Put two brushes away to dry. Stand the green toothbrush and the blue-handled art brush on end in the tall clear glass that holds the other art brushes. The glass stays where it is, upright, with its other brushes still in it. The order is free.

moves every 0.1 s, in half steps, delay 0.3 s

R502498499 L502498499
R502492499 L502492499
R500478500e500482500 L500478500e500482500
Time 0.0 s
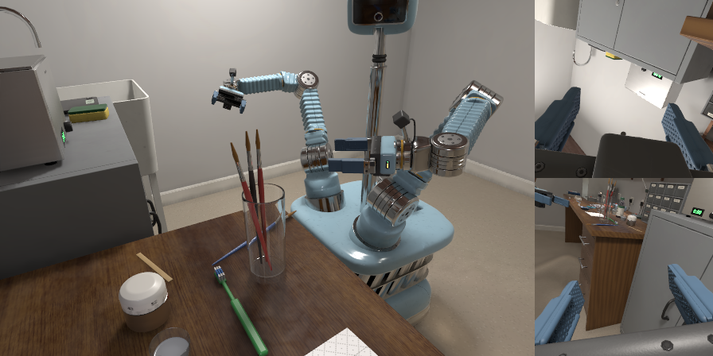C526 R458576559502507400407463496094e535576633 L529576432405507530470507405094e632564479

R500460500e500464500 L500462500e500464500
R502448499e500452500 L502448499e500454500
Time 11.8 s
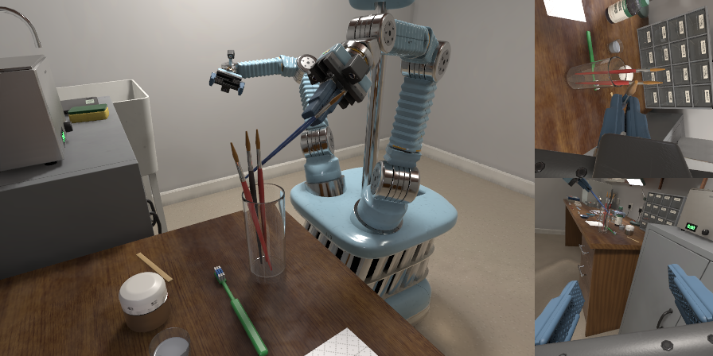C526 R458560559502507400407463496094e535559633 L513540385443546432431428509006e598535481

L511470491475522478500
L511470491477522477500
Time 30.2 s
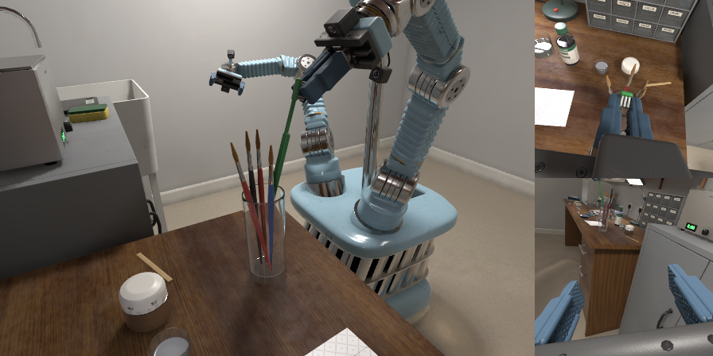C526 R458560559502507400407463496094e535559633 L506531369430557457451505587011e589541446

L482554488509500485500
L487548490508500488500
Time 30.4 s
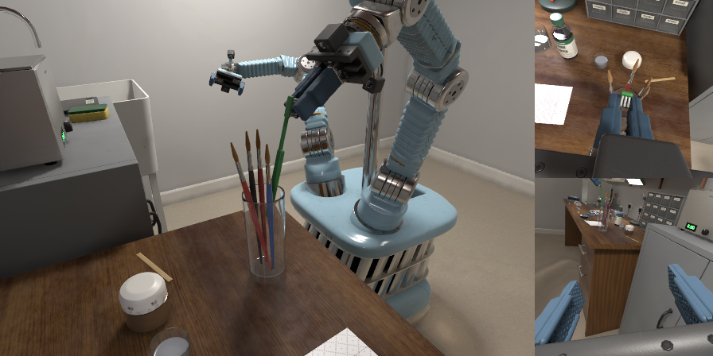C526 R458560559502507400407463496094e535559633 L503537367433561458451505587011e587542443

L491542493505500491500
L494538496504500494500
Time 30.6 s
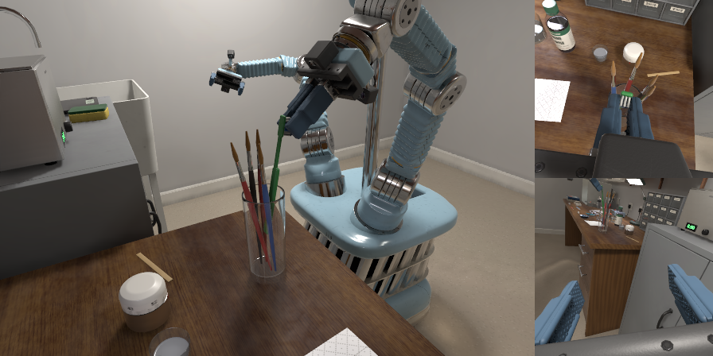C526 R458560559502507400407463496094e535559633 L501543366436566460451505587011e585543441

L497534497503500497500
L498530496
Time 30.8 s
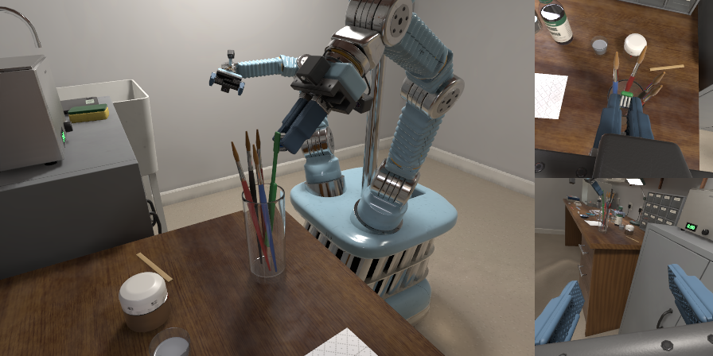C526 R458560559502507400407463496094e535559633 L499548365439569462451505587011e583544440

L499524498502500499500
L499518498501500497500
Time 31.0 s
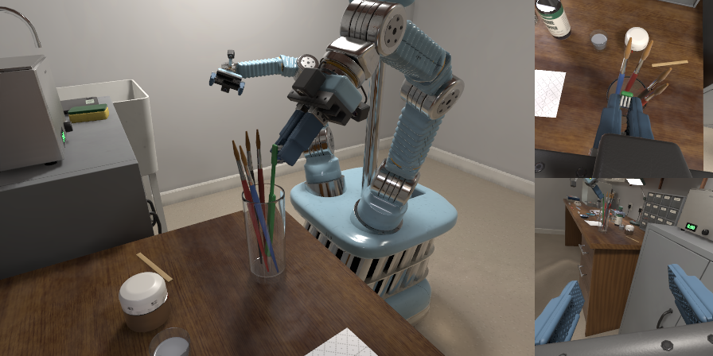C526 R458560559502507400407463496094e535559633 L499552365440571463451505587011e584544439

L500510500
L500504500
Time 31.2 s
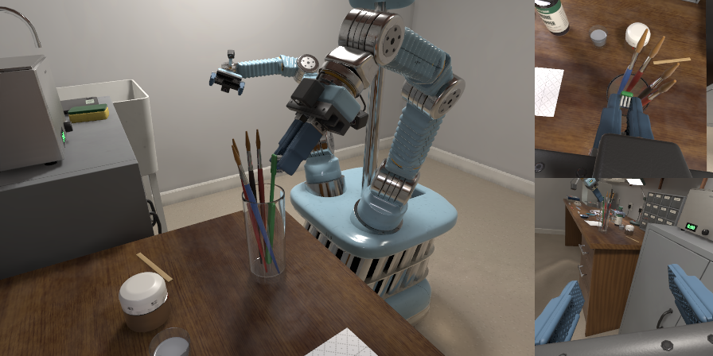C526 R458560559502507400407463496094e535559633 L498555364440571463451505587011e584544440

hold
hold
